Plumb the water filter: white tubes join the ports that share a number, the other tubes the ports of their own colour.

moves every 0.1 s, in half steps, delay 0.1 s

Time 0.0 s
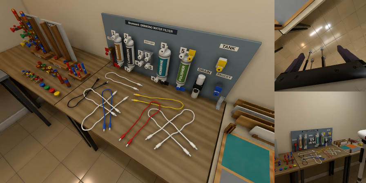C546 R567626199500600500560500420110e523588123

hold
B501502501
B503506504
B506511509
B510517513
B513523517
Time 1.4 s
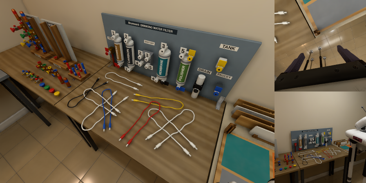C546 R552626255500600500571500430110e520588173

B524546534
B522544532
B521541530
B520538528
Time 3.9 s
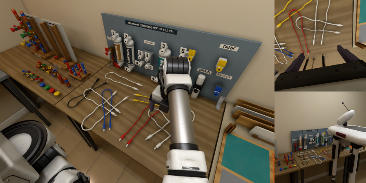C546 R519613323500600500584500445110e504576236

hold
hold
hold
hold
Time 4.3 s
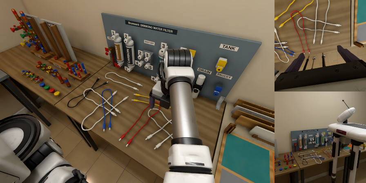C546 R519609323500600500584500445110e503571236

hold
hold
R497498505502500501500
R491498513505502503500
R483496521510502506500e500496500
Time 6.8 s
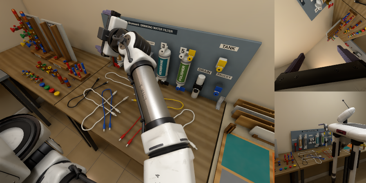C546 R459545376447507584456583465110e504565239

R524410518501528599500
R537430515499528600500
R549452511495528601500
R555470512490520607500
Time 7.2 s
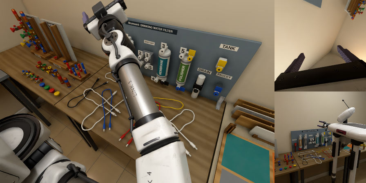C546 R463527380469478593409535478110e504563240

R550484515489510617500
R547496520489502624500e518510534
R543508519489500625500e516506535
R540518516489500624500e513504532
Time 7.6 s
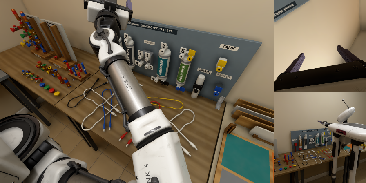C546 R473523383498474597411457487110e506563245

R531530514490502621500e513504532
R527542513489506617500e510500530
R519550509488510613500e509496531
R512554505487512610500e509498531
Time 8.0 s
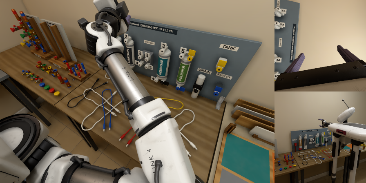C546 R480528386516489598473404494110e508564251

R504558501488514605500e508500529
R500560500488516601500e506500529
R496558499487520595500e507498531
R491554496487520589500e507500531
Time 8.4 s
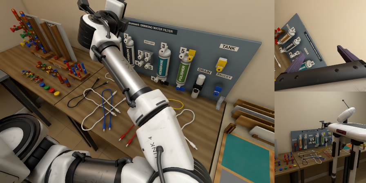C546 R481540386524514596545411502110e510564257

R488552493486522583500e507502531
R485550490486522577500e506504528
R480548489484524571500
R480542487485524564500
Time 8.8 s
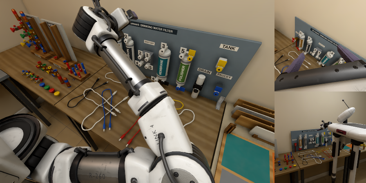C546 R479551385523538590587451499110e511564263

R488546480482526557500
R514558467475534546500e502500506
R533566455470540535500e499498498
R538564450470542527500e498496494
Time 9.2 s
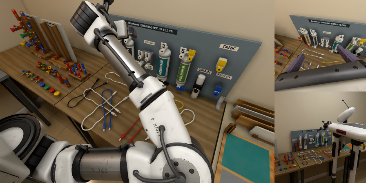C546 R477560381520557579598488484110e512565266

R534556449473538522500e498496492
R528546453476534519500e498496494
R524536458480530516500e498494494
R517528464482524511500e498494499
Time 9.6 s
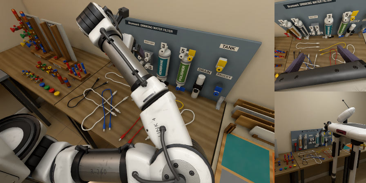C546 R484572371527575561592499460110e511564265

R513522472488518508500
R509516479491512505500
R505508488495508504500
hold
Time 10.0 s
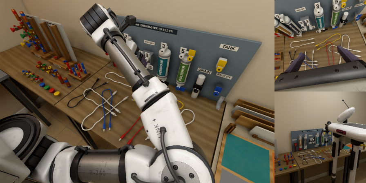C546 R487577365530582549585500448110e511564264

R500500500
hold
hold
R482494511498486501460
R463492523494472502460
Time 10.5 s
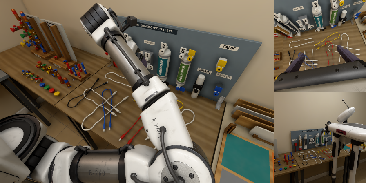C546 R487577365530583548585500447110e511563264

R437512536490454503460
R423536544488442503500
R414554549488434503500
R413558547488434503460e511544570
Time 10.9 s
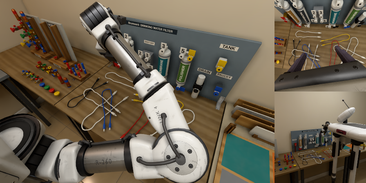C546 R474581372512586549597499478090e513567273

R415560544488434503460e506544573
R419558543488434501460e500540577
R419558543489432499460e494540585
R418558541489432497460e489536588
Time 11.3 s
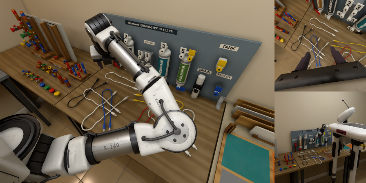C546 R457592381490590542597500524060e514575288

R420558541490434494466e483532590
R422558540490434494500e476528592
R422560540492434492500e469522592
R424560540492432492500
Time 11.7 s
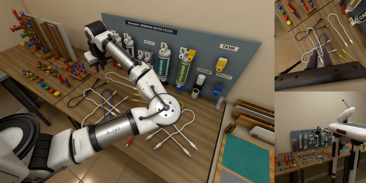C546 R441604389476593527576500565019e511582306

R424558540493434490500
R426558539493434490500
R426560539495434489500e442514591
R428560541497434488500e440512583
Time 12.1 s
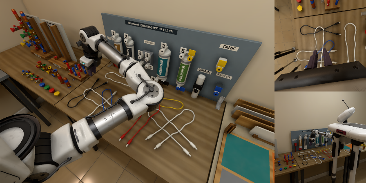C546 R426616397474596510539500592019e502586325

R430562540499434488500e436512578
R431562542499434488500e432514575
R433564541501434487500e428512570
R436566538501434489500
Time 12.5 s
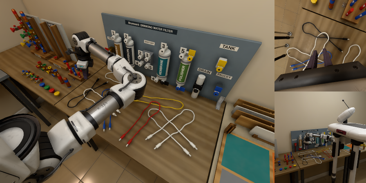C546 R412629405480598498494501600019e489589342

R442570537504432491500
R446570536504432491500
R454572529506432492500e438522538
R467570522505436495500e453520525
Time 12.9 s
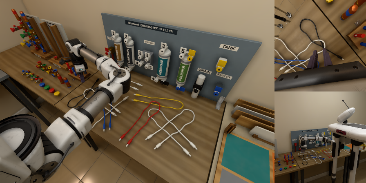C546 R400643412490599493449501586019e474593354

R481558514504448499500e473516514
R491542507502464499500e485518506
R499520502502482499500e496508501
hold
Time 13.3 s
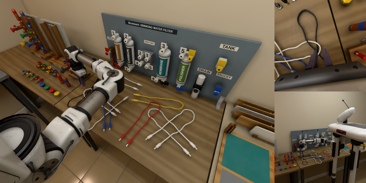C546 R396653415494599492424501565019e466597357

hold
R500500500500500500500
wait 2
R501518496
R500538494
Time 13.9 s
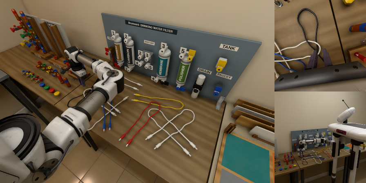C546 R396654415494600492423500564019e466597357

R500554494
R501556498
R501550498
R502538499
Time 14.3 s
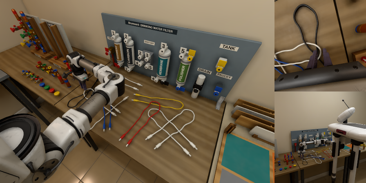C546 R396663414494599492423500564019e466602357

R500522500
hold
hold
R498504501500500500481
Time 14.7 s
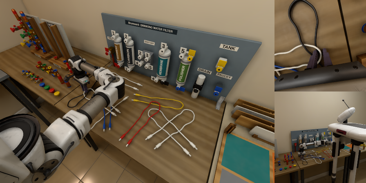C546 R397667414494600492423501564019e466605356

hold
hold
R500504500501500502500
hold
hold
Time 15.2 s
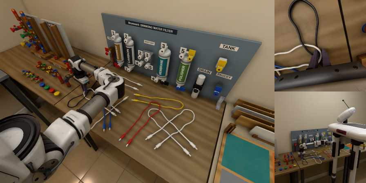C546 R397667414494600492423501564007e466605356

R497506503
R495506505e497494503
R488506508501504502500
R469490515501522502500
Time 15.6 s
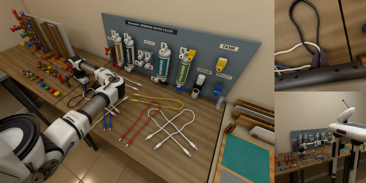C546 R397667414494599492423501564005e466604356

R450466520500542500500
R446426521500548500500
R454390515502544499500e470444521
R465370508502540499500e483432513
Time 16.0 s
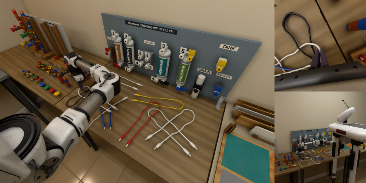C546 R389661417492599493440501580005e460602360

R468366503500538500500e480432512
R474368497500538500500
R479368493500540500500e487432504
R485368483500542500500e493428498
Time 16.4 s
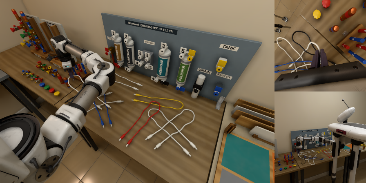C546 R382635418491600496463500593004e457588362

R494370477500546500500e502428491
R504376463500548500500e513434486
R516382454500552500500e527430476
R532394441500554500500e545416461
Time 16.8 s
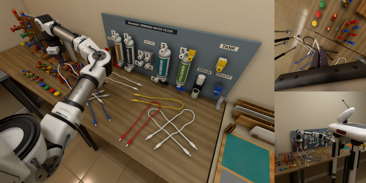C546 R381609413490600500494500600004e457574361

R543408432500558500500e558418449
R559428421499558502500e573438440
R569448419499558502500e580460436
R572470430498550501500e574474438
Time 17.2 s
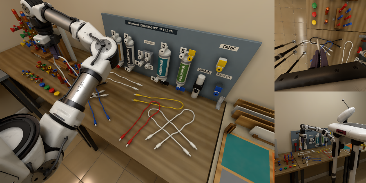C546 R389590400491599504532499595004e468559351

R562486446498540499500e558484449
R537496469498522499500e535492468
R515500487
R501502498500502500500
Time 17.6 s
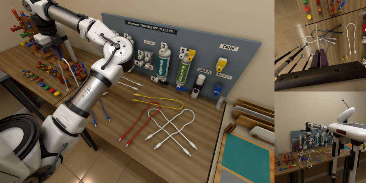C546 R401585388492600506557500582004e480555341

hold
hold
hold
hold
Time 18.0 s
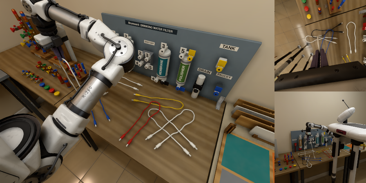C546 R401586388492600506558500581004e480555341

hold
hold
hold
hold
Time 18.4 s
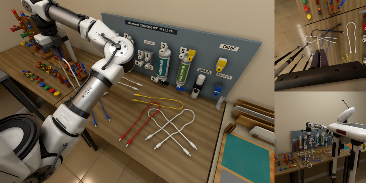C546 R401586388492600506558500581004e480555341

hold
hold
hold
hold
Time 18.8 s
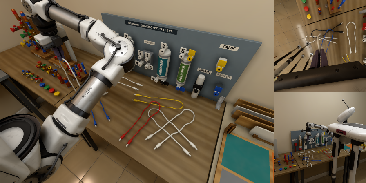C546 R401586388492600506558500581004e480555341

hold
hold
hold
hold
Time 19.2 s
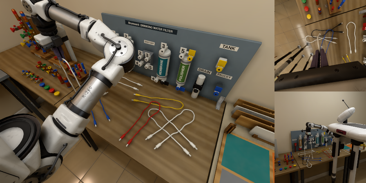C546 R401586388492600506558500581004e480555341

hold
hold
hold
hold
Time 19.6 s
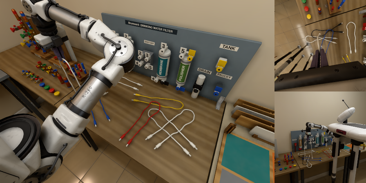C546 R401586388492600506558500581004e480555341

hold
hold
hold
hold
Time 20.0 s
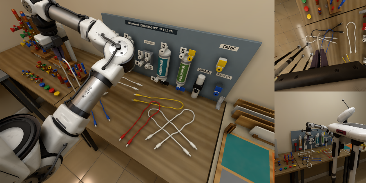C546 R401586388492600506558500581004e480555341

R518494512500522500500
R538488525500544500500
R557486534500564500500
R564486536500574500500e514472469
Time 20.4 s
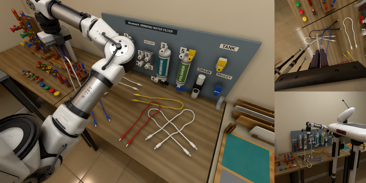C546 R406584391493600507573500569004e481554339

R569486539500578500500e512468468
R571486538502578499500e508470471
R573490538501578498500e508492485
R573492538501578498500e509506495
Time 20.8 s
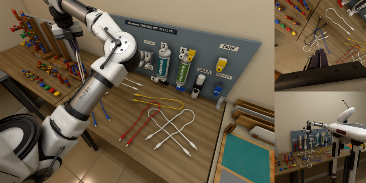C546 R419582399498600510598500522004e484549333

R575498537500578500500e509504495
R578502534500578500500e507492488
R581508530502578499500e508490483
R584518525501576498500e510494483
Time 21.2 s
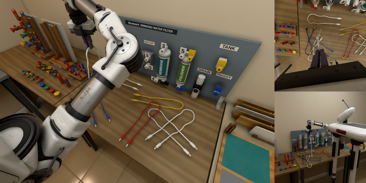C546 R435581406503600509595500468004e485549332

R589538513502572499500e523504477
R587558499500564500500e533514470
R578582474500546500500e548526458
R566600455500526500500e558538447
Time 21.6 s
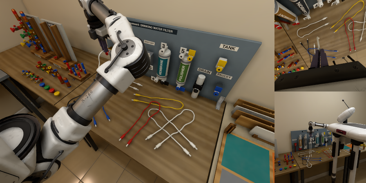C546 R452590408507600507569500428004e489549327

R556608441500510500500e561542435
R550608434500504500500e558546432
R549604430e553544427
R551602428e548544425
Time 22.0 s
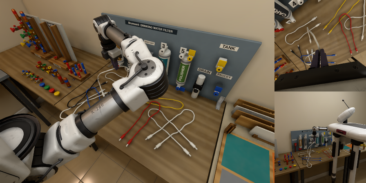C546 R463612396508599506563500422004e501557315

R554600425e543544422
R556598424e538544419
R556596424e533546416
R558594424e527546416
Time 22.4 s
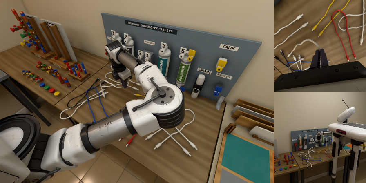C546 R474632382508599506563500422004e510566299

R559594421e520544416
R561592421e516542408
R561588419e510542408
R564584416e503538406
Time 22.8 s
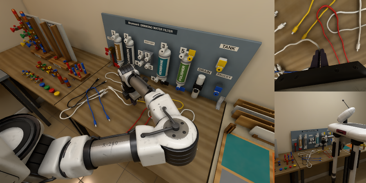C546 R487651366508599506563500422004e515575282

R565576413e496528404
R566566415
R556546431
R540528450
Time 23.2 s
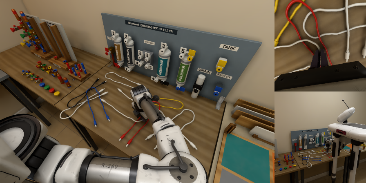C546 R500665349508599507563500422004e514582262

R522512473
R507504488498500501500
hold
hold
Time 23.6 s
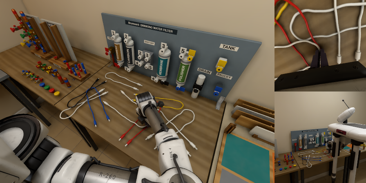C546 R504668344508599506563500422004e513583255

hold
R500502500500500500540
R500502500500500500540
R500502500500500500540
R500502500500500500540
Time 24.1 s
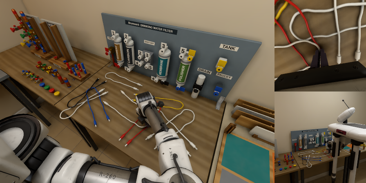C546 R504668344508599506563500422004e513583255

R500500500500500500540
R500500500500500500530
hold
hold
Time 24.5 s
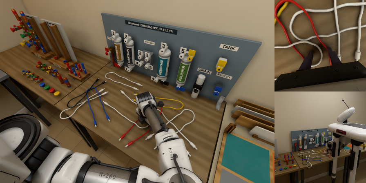C546 R504668344508599506563500422057e513583255

hold
hold
R497502505
R489502513
